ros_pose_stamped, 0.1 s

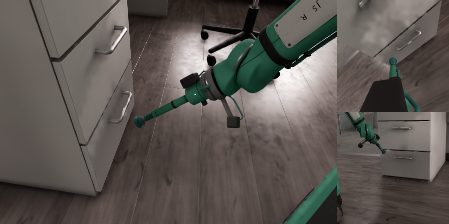R 650 192 259, 54 54 -64, 39 -84 -38, 40. Camera 287 397 676, 57 -47 -67, -61 -79 5
pose: {position: {x: 0.6499, y: 0.1921, z: 0.2588}, orientation: {x: -0.898, y: -0.119, z: -0.335, w: 0.257}}
gripper: {position: 0.0400}

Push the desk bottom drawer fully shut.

finished: true
